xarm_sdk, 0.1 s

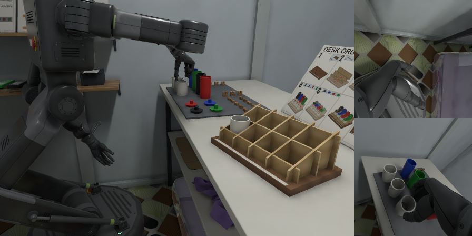R 543 -41 864, 4 16 -99, 98 20 7, 68, tips 15 5 124, 24 88 125, 7 88 125, -10 40 66, -22 39 59. L 219 193 409, 46 -74 -48, -18 -61 77, 96, tips 15 12 123, 21 -106 124, 4 -106 125, -13 -107 122, -28 -104 102. Base. Camera -211 -1010 1091, 56 75 -34, 80 -60 -1
right.set_servo_cartesian([543.3, -40.9, 863.6, 175.9, -8.7, 102.4])
right.set_gripper_position(603)
right.move_thumb(14.9, 5.1, 124.5)
right.move_index(23.7, 88.4, 125.3)
right.move_middle(6.8, 87.9, 125.5)
right.move_ring(-10.0, 39.9, 66.0)
right.move_little(-21.6, 39.5, 59.2)
left.set_servo_cartesian([218.8, 192.7, 409.4, 122.1, -24.6, 17.0])
left.set_gripper_position(850)
left.move_thumb(15.1, 12.0, 123.1)
left.move_index(21.1, -105.7, 124.2)
left.move_middle(4.0, -106.2, 125.3)
left.move_ring(-12.5, -106.9, 121.5)
left.move_little(-28.1, -104.4, 102.2)
base.move(0.0, 0.0, 0.0)

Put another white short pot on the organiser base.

right.set_servo_cartesian([543.5, -42.5, 863.5, 176.0, -8.7, 102.4])
right.set_gripper_position(600)
right.move_thumb(15.1, 4.9, 124.5)
right.move_index(23.7, 88.5, 125.3)
right.move_middle(6.8, 88.1, 125.5)
right.move_ring(-10.1, 40.0, 65.7)
right.move_little(-21.4, 39.5, 59.3)
left.set_servo_cartesian([218.7, 192.6, 409.6, 122.2, -24.7, 17.0])
left.move_thumb(15.0, 11.9, 123.1)
left.move_index(21.1, -105.6, 124.3)
base.move(0.1, -0.2, 0.0)
